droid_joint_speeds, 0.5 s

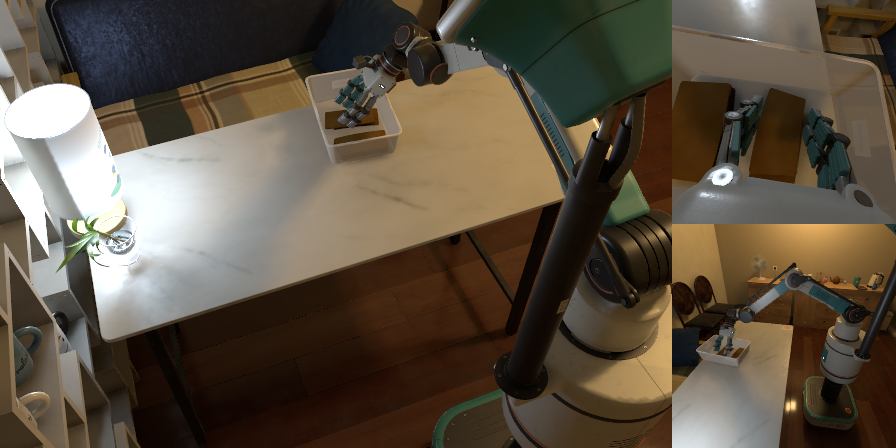R joints -3 66 129 39 80 102, 847 195 791, 14 62 -77, 97 -23 0, 68. Torso joints 52. Camera -417 652 1926, 61 -20 -77, -34 -94 -3

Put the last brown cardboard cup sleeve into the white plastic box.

[0.00, 0.01, 0.01, 0.00, 0.00, 0.00, 0.31, 0.000]
